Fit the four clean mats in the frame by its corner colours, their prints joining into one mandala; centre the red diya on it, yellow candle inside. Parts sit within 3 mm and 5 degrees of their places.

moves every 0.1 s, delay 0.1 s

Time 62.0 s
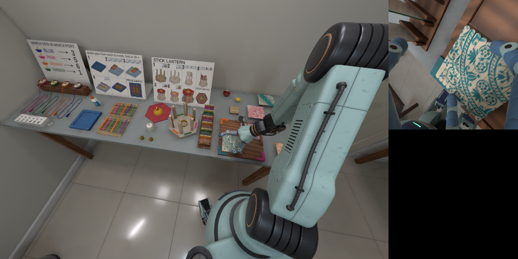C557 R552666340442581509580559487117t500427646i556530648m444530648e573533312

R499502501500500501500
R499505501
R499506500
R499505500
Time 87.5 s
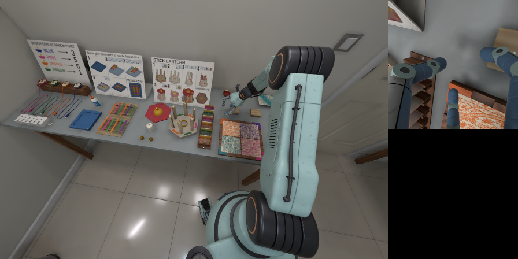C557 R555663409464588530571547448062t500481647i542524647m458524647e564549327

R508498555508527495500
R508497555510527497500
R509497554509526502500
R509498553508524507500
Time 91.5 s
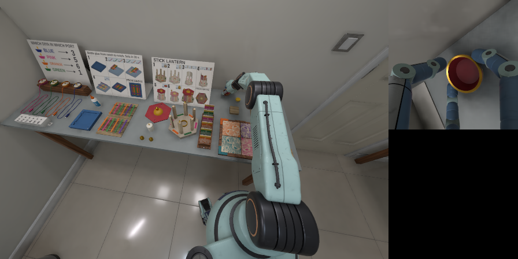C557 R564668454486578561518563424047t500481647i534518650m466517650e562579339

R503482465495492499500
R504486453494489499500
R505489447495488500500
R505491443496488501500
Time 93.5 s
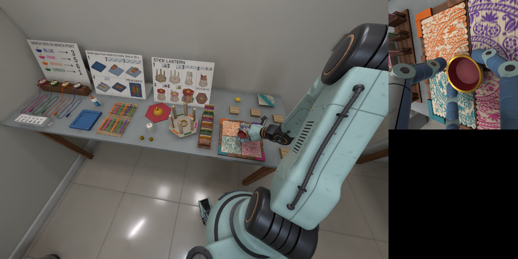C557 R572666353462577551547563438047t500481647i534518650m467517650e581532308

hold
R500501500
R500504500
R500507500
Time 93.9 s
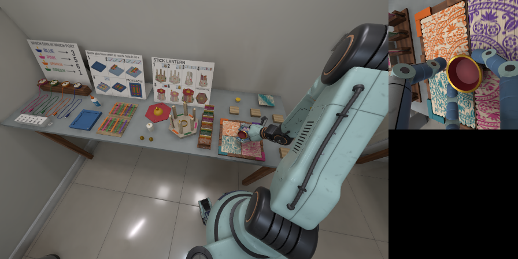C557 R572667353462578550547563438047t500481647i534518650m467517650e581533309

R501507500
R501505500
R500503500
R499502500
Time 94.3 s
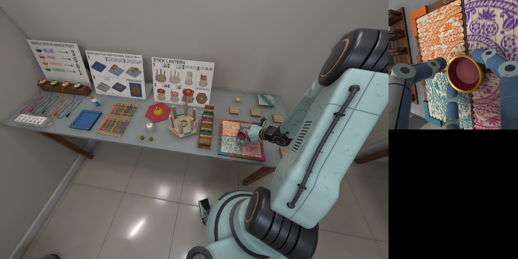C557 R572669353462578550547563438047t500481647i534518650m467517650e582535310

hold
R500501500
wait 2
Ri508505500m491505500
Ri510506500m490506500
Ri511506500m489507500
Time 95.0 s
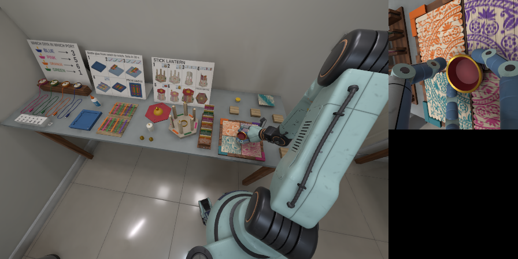C557 R572669353462578550547563438052t500481647i537519650m464519650e582535311

Ri506504499m494504499
Ri502502498m497503498
Ri501502498m499503498
Ri500501498m500502498
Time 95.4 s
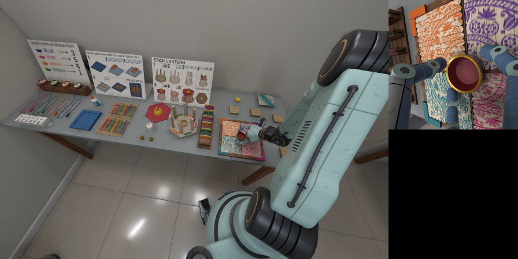C557 R572669353462578550547563438064t500481647i544524649m456524649e582535311

Ri498500498m501500498
Rm502499498
hold
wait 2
R500492500
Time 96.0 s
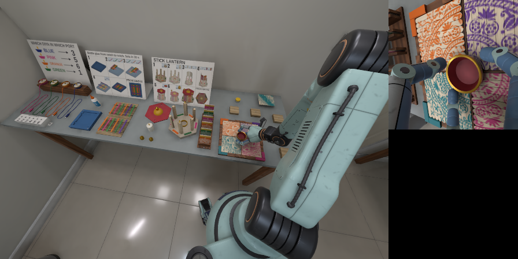C557 R572669353462578550547563438062t500481647i542524647m458524646e582535311

R500484502
R501480514500501500500
R504482530499501500500
R506489546498502500500
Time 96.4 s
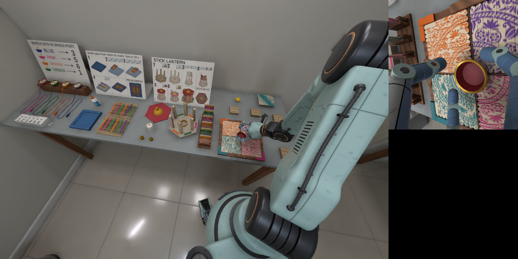C557 R573662360463578550546563437062t500481647i542524647m458524646e578530307

R508496555498504500500
R508499557498505500500
R508499556498506499500
R507499557498507499500
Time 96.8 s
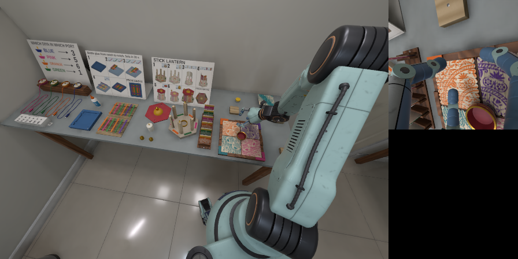C557 R577660384466580549542560432062t500481647i542524647m458524646e575536314

R507499557499508499500
R508499556499510499500
R508499555500511498500
R507498555501512498500
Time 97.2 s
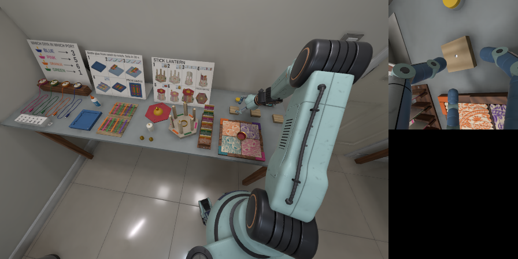C557 R580660408474582551533558425062t500481647i542524647m458524646e574545322

R507498554502512499500
R506500549503511499500
R506504542503511499500
R504510528502508500500
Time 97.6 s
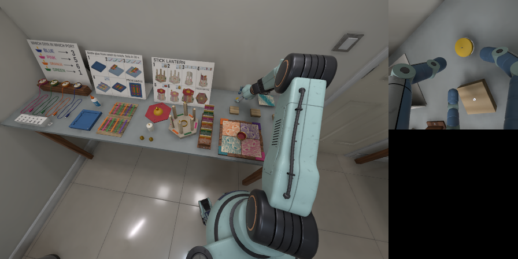C557 R583660430484581557521559422062t500481647i542524647m458524646e572556329

R502513516502504500500
R501509507
R500504502501501500500
hold
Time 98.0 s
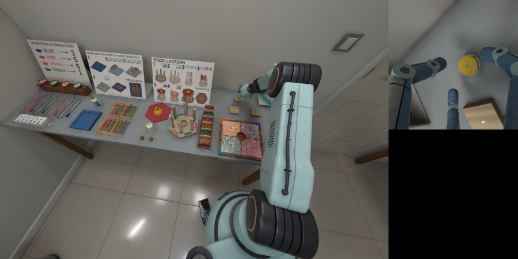C557 R583664434486580559518560422062t500481647i542524647m458524646e572561331

hold
R501507501t500483500i489494500m511494500
R501513502
R501514501
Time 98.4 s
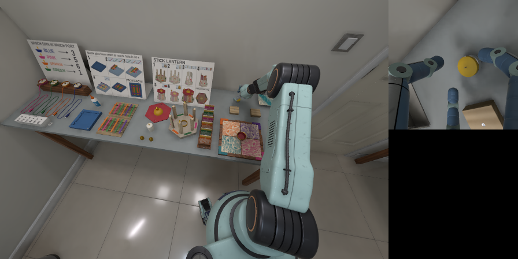C557 R584667435486580559518560422059t500468647i535520647m465520647e572563332

R500510500t500496500
R500507500
R500504500
R500502500
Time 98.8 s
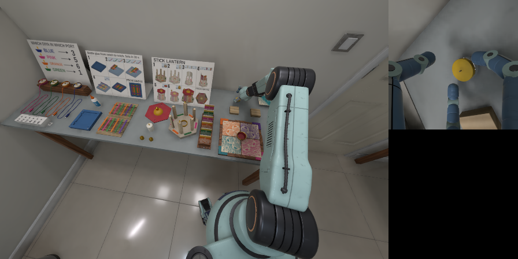C557 R584670435486580559518560422057t500464647i532518647m468518646e573565333

hold
hold
Ri493496500m506496500
Ri496497502m504497502
Ri496497502m505497502
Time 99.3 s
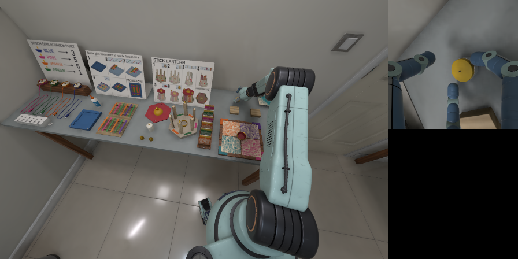C557 R584670435486580559518560422051t500464647i528516647m472516647e573565333

Ri495497501m505498501
Ri494497500m506497501
Ri493496500m506497500
Ri493496499m507496499
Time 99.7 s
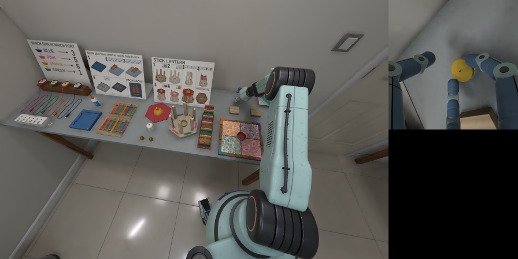C557 R584670435486580559518560422043t500464647i522513649m477513649e573565333

Ri492496499m508495499
Ri491496498m508496498
Ri490497497m509497498
Ri491498497
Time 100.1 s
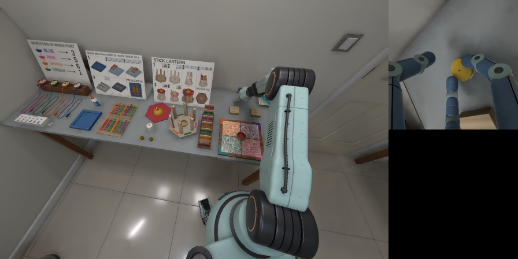C557 R584670435486580559518560422038t500464647i520509649m479509649e573565333

Ri491499497
R500499500m509499497
R500491500
R499482497
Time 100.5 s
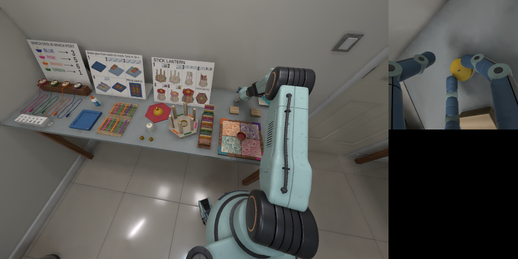C557 R584669435486580559518560422038t500464647i520509649m479509649e573564333

R498479484499497500500
R497479469498493499500
R496481457498490499500
R494485450498489499500
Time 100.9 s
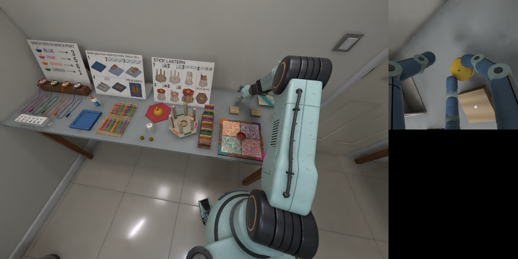C557 R582660423482581556525559423038t500464647i520509649m479509649e572551326

R493489446498489499500
R493492444498489500500
R493496442499489501500
R494499442499490501500
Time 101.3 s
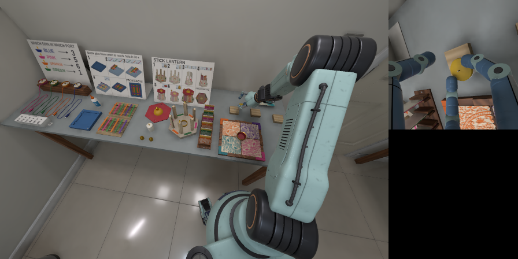C557 R579656399474581552538558428038t500464647i520509649m479509649e573537316

R493500442499491501500
R493500442499492501500
R493500442500493501500
R493500443500494501500
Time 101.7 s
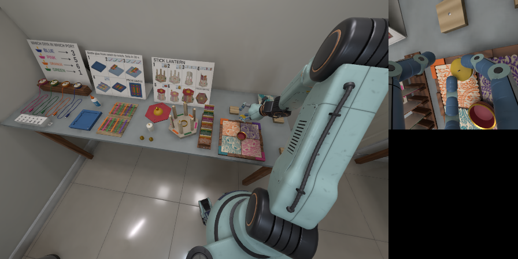C557 R576656373468581549545559433038t500464647i520509649m479509649e574528307

R494501447500495501500
R495503454501496501500
R496507467
R497511481
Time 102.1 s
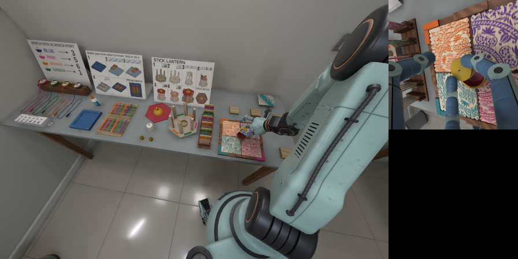C557 R574657354465580549548560436038t500464647i520509649m479509649e576525302

R499508491499499501500
R500503498
hold
hold
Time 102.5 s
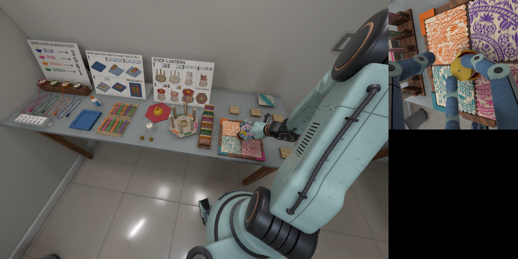C557 R574659352464580548548560436038t500464647i520509649m479509649e577526302

R499507501
R499513501
R499514501
R500510500
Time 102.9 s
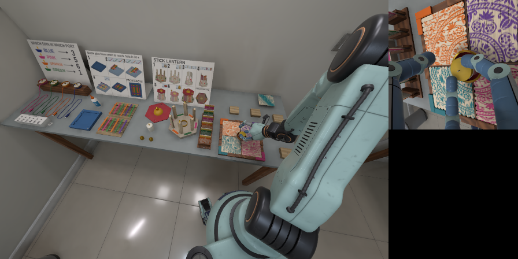C557 R573663352464580548548560436038t500464647i520509649m479509649e579529306

R500507500
R501504500
R500502500
hold
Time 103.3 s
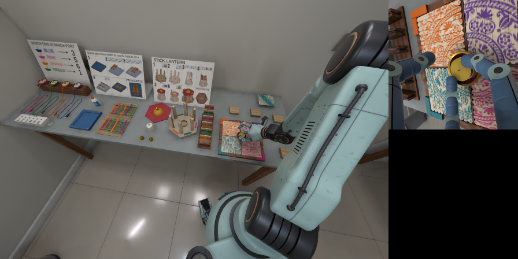C557 R574665352464580548548560436037t500464647i520509649m479509649e580531307

hold
Ri506504500m494504500
Ri505503499m495503499
hold
Ri506504500m494504500
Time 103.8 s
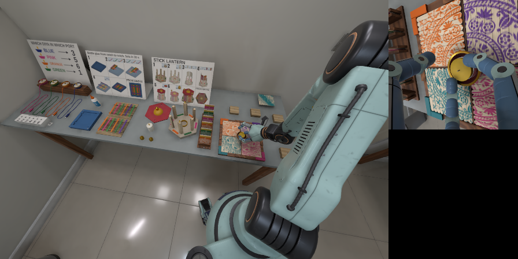C557 R573665352464580548548560436044t500464647i524512648m475511648e580531307

Ri504503500m496504500
Ri502503499m498503499
hold
Rm500501499
Ri501501499
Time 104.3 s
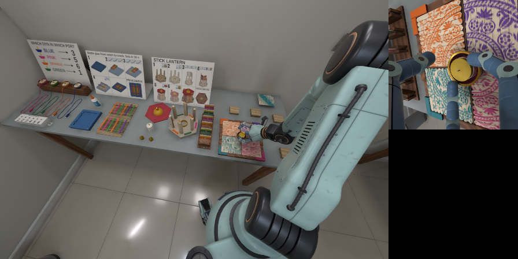C557 R573665352464580548548560436050t500464647i527515647m472515647e580531307

hold
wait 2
R500493500t500497500i506504500m494504500
R501485499t500485500i516510500m483510500
R503475496t500484500i517510500m483510500
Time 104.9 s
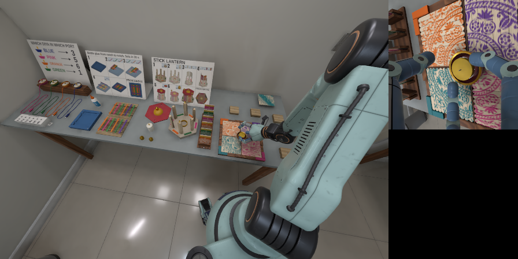C557 R574662352464580548548560436063t500459647i534519647m466519647e579528305

R506466491i512507500m488507499
R511459484
R515457479
R519461476
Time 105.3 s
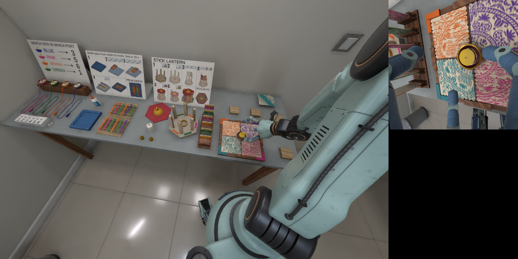C557 R579643344464580549548560437089t500448647i545526647m454526646e573517290

R519468474
R515478480
R510488487
R505495494
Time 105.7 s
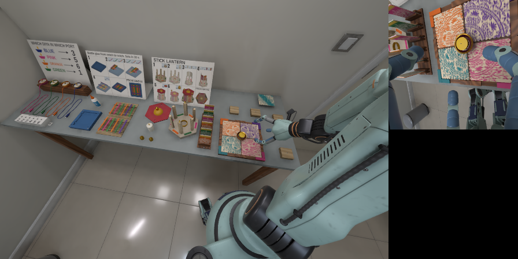C557 R585635336464580548548560436089t500447647i546526647m454526646e570511279

hold
hold
hold
hold
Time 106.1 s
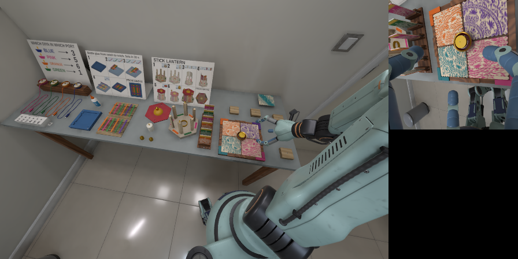C557 R585634336464580548548560436089t500447647i546526647m454526646e570511279

hold
hold
hold
hold
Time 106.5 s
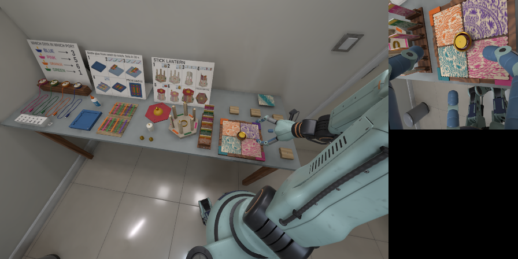C557 R585634336464580548548560436089t500447647i546526647m454526646e570511279

hold
hold
hold
hold
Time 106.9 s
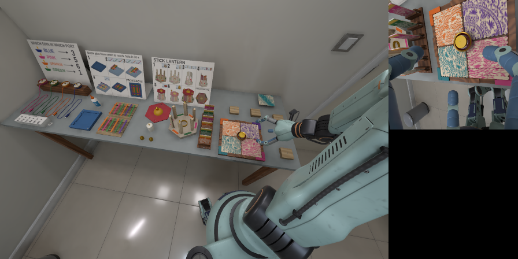C557 R585634336464580548548560436089t500447647i546526647m454526646e570511279

done
